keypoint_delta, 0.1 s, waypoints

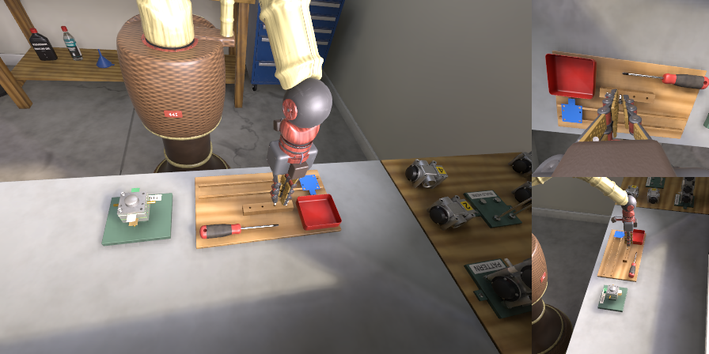R 102 514 359, 0 100 0, -94 0 -35, 8. Camera 601, 10 77 63, 99 -13 0

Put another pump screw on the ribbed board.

R500504499495500498503500501
